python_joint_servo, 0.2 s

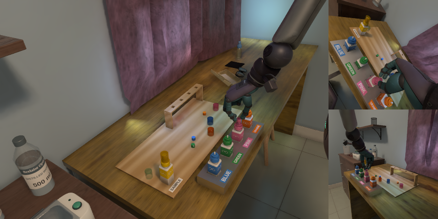R joints 52 44 39 134 19 -17 -73, 401 -40 138, -6 -13 -99, 91 39 -11, 11, tips 15 35 124, 23 60 125, 6 61 125, -10 40 66, -21 39 59. Torso joints 762. Base. Camera 157 647 635, 54 -65 -54, -81 -59 -9
arm.servo_j([0.910, 0.773, 0.682, 2.345, 0.338, -0.300, -1.269])
arm.gripper.move(0.011)
arm.move_thumb(0.015, 0.035, 0.124)
arm.move_index(0.023, 0.060, 0.125)
arm.move_middle(0.006, 0.061, 0.125)
arm.move_ring(-0.010, 0.040, 0.066)
arm.move_little(-0.021, 0.039, 0.059)
torso.move(0.762)
base.move(0.000, 0.000, 0.000)

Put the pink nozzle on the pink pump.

arm.servo_j([0.902, 0.770, 0.679, 2.344, 0.346, -0.302, -1.265])
arm.gripper.move(0.004)
arm.move_thumb(0.015, 0.038, 0.124)
arm.move_index(0.023, 0.056, 0.125)
arm.move_middle(0.006, 0.058, 0.125)
